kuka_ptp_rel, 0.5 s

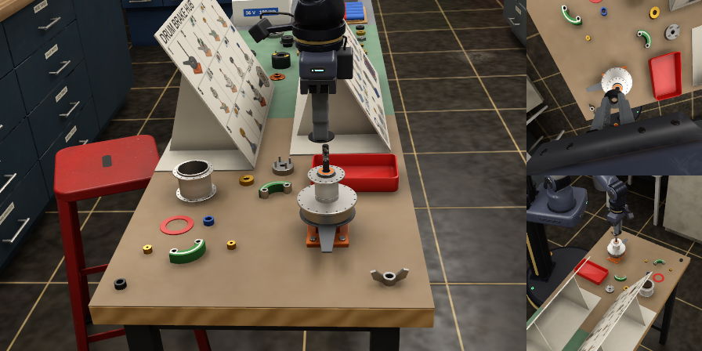R joints 34 31 81 0 67 -15, 444 -264 182, 1 -1 -100, -33 -94 1, 17. Torso joints 518. Camera 682 545 573, -16 -86 -48, -97 22 -7

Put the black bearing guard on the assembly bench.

PTP_REL {A1 -9.56, A2 11.89, A3 -9.63, A4 0.17, A5 -2.48, A6 -3.21}
GRIP(0.0)
